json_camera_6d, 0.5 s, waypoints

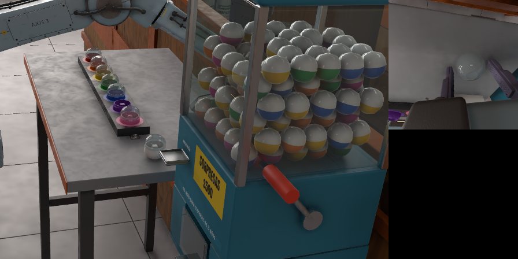R 77 9 1577, -9 90 43, 64 38 -67, 59. Base. Camera 703, 8 -90 -43
{"arm": {"position": [0.077, 0.009, 1.577], "rotation": [0.767, -0.215, 0.605, 0.636, 0.383, -0.670], "gripper": 0.059}, "base": [0.000, 0.000, 0.000]}

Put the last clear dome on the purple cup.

{"arm": {"position": [0.079, 0.014, 1.576], "rotation": [0.767, -0.215, 0.604, 0.636, 0.383, -0.670], "gripper": 0.047}, "base": [0.000, 0.000, 0.000]}
